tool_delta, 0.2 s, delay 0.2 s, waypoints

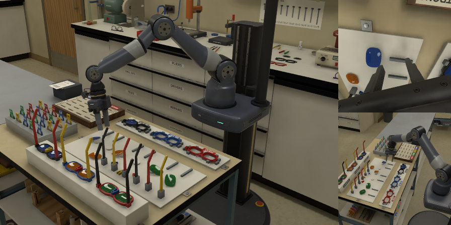R -273 684 1389, 14 97 -21, 33 15 93, 48. Base. Camera 730, 0 41 91, 100 -1 0

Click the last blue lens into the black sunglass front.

R523456501505491546500 B500500500
